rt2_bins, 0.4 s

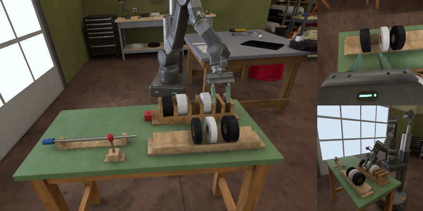R 599 325 161, 55 14 -83, 25 -97 0, 49. Base. Camera 1356 231 580, -83 -21 -51, -21 98 -5

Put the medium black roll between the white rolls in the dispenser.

0 166 150 127 130 122 128 142 128 128 128
